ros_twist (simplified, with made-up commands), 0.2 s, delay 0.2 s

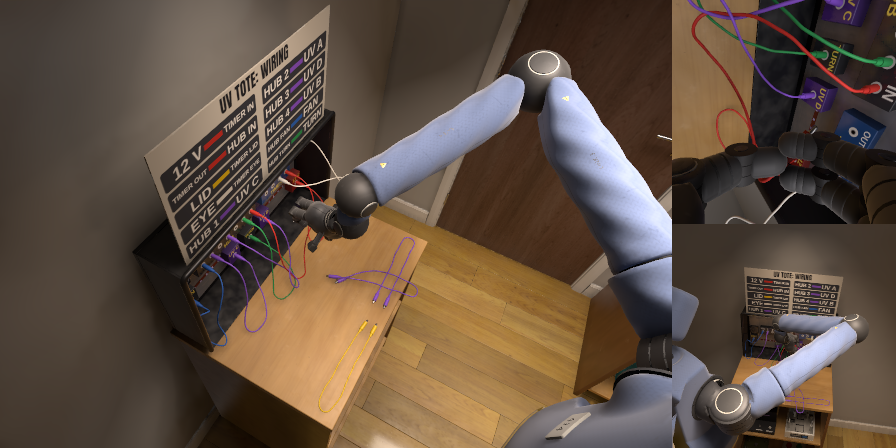R 852 -139 198, 67 -11 -74, 72 37 60, 0, tips 0 -9 159, 15 5 159, -15 7 160. Base. Camera 311 341 1132, 41 -45 -79, -68 -73 7

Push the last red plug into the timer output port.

twist: {linear: {x: 0.194, y: -0.012, z: -0.063}, angular: {x: 0.30, y: -0.33, z: -0.45}}
gripper: {position: 0.000}
thumb: {thumb_x: 0.000, thumb_y: 0.000, thumb_z: 0.000}
index: {index_x: 0.000, index_y: 0.000, index_z: 0.000}
middle: {middle_x: 0.000, middle_y: 0.000, middle_z: 0.000}
cmd_vel: {linear: {x: 0.000, y: 0.000}, angular: {z: 0.00}}
